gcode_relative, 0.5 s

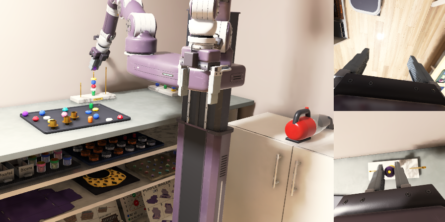R -98 -765 185, 3 -53 -85, -100 -6 0, 27. L 323 364 309, 0 0 -100, 0 100 0, 94. Base. Camera 1077 1025 534, -67 -69 -26, -72 69 5

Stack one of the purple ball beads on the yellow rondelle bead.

T1 G91 G1 X0.5 Y-2.6 Z-35.7 A0.0 B0.0 C0.0 S18.7
T2 G91 G1 X0.0 Y-0.2 Z0.1
